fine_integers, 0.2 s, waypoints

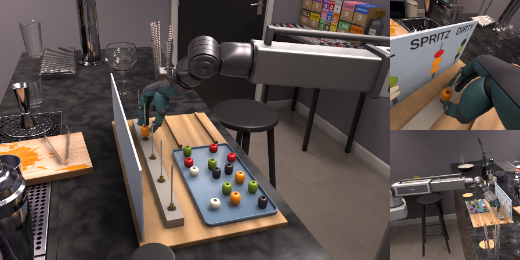R 747 -482 73, 30 2 -95, 7 -100 0, 26, tips 15 27 122, 24 68 123, 6 68 123, -9 32 78, -18 32 70. Base. Camera 1088 220 471, -50 -73 -47, -84 55 4
74650,-48172,7274,-30953,-1084,-4709,2634,1499,2686,12201,2396,6827,12289,642,6814,12265,-872,3165,7846,-1786,3191,6980,0,0,0

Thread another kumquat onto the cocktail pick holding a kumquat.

72306,-46848,8789,-30896,-1094,-4820,2609,1512,2671,12204,2394,6833,12289,639,6821,12262,-869,3121,7749,-1772,3216,7066,4,29,1
